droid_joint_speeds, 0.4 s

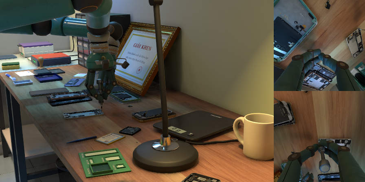R joints 123 57 -99 104 99 -70 -106, 500 -116 71, 1 -1 -100, -100 8 -1, 3, tips 0 -10 145, 12 9 146, -12 13 146. L joints 106 34 -73 59 -78 91 -91, 563 42 38, -28 -12 -95, -70 -65 29, 0, tips 0 6 145, 12 -4 146, -12 -3 146. Torso joints 381. Base. Camera 71 -1256 391, 43 87 -25, 89 -45 -2

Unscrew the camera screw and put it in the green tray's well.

[0.05, 0.00, -0.06, 0.04, 0.02, 0.04, 1.92, 1.00, 0.000, 0.005, -0.003, 0.000, -0.005, -0.003, 0.000, -0.003, -0.003, 0.00, 0.00, 0.00, 0.00, 0.00, 0.00, 0.00, 1.00, 0.000, 0.000, 0.000, 0.000, 0.000, 0.000, 0.000, 0.000, 0.000, -0.001, 0.000, 0.000, 0.000]
